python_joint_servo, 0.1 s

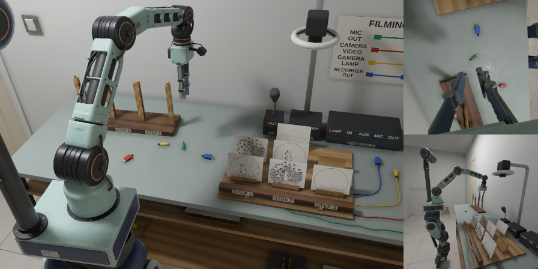R joints 8 41 -10 68 5 80 76, 572 -147 235, -15 1 -99, -99 6 15, 29. Torso joints 422. Base. Camera -681 -492 1021, 77 18 -61, 18 -98 -5
arm.servo_j([0.148, 0.712, -0.182, 1.182, 0.088, 1.404, 1.320])
arm.gripper.move(0.029)
torso.move(0.422)
base.move(0.000, 0.000, 0.000)

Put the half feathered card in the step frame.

arm.servo_j([0.223, 0.763, -0.198, 1.144, 0.078, 1.421, 1.241])
